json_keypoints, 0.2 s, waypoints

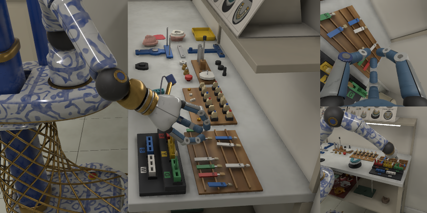R 446 -448 112, 82 5 -57, 29 -90 33, 15, tips 0 -15 147, 13 7 146, -14 8 146. Base. Camera 285 -1126 596, 8 85 -52, 100 -8 0
{"arm": {"points": [347.1, -454.5, 180.1, 440.4, -432.4, 105.9, 450.6, -463.8, 117.5], "thumb": [0.0, -15.4, 147.1], "index": [13.0, 7.5, 146.3], "middle": [-13.9, 7.9, 146.4]}, "base": [0.0, 0.0, 0.000]}

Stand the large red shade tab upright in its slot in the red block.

{"arm": {"points": [399.4, -476.2, 167.3, 469.5, -462.4, 69.3, 480.9, -494.1, 79.3], "thumb": [0.0, -14.8, 147.1], "index": [13.2, 7.4, 146.1]}}
